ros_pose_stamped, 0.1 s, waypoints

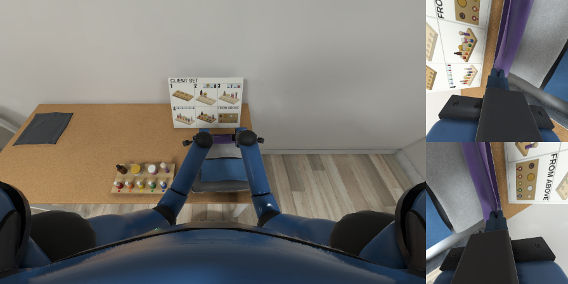R 587 -133 106, 60 2 -80, 80 3 60, 5. L 579 43 107, 60 2 -80, -80 -4 -60, 5. Base. Head 0 58. Camera 99 0 827, 53 0 -85, 0 -100 0
right_pose: {position: {x: 0.5874, y: -0.1328, z: 0.1062}, orientation: {x: 0.656, y: 0.685, z: 0.229, w: 0.221}}
right_gripper: {position: 0.0047}
left_pose: {position: {x: 0.5791, y: 0.0425, z: 0.1073}, orientation: {x: -0.686, y: 0.654, z: -0.221, w: 0.228}}
left_gripper: {position: 0.0047}
base: {forward: 0.0000, left: 0.0000, turn_left: 0.000}
head: {pan: 0.000, tilt: 1.011}

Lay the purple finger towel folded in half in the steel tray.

right_pose: {position: {x: 0.5624, y: -0.1328, z: 0.0812}, orientation: {x: 0.650, y: 0.684, z: 0.239, w: 0.229}}
right_gripper: {position: 0.0040}
left_pose: {position: {x: 0.5491, y: 0.0425, z: 0.0873}, orientation: {x: -0.686, y: 0.654, z: -0.222, w: 0.229}}
left_gripper: {position: 0.0028}
base: {forward: 0.0004, left: 0.0003, turn_left: 0.000}
head: {pan: -0.015, tilt: 1.009}
